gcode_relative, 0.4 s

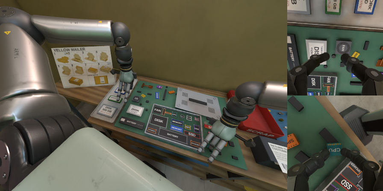R 408 -185 39, -35 -9 -93, -86 43 28, 19, tips 0 -19 145, 23 102 130, 0 18 147, -23 102 130. L 447 331 134, 0 0 -100, 98 20 0, 21, tips 0 20 145, 23 -102 130, 0 -18 146, -23 -102 130. Base. Head 30 48. Camera 123 40 551, 58 34 -74, 50 -86 0

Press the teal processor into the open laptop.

T1 G91 G1 X-1.9 Y0.0 Z-4.6 A0.0 B0.0 C0.0 S20.7
T1 M100 (thumb) 0.0 -1.1 -0.1
T2 G91 G1 X0.0 Y0.0 Z0.0 A0.0 B0.0 C0.0 S20.0
